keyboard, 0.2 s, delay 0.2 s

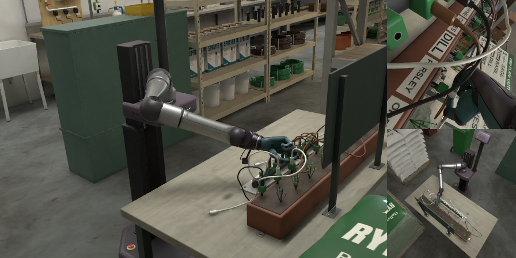R 331 696 1342, 47 18 -87, 88 3 48, 10, tips 17 29 107, 17 66 108, 7 43 74, -10 40 66, -22 39 59. Base. Camera 845, -2 38 93, 100 6 0

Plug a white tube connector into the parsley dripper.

> a9 r10 w17 index 1 -1 0
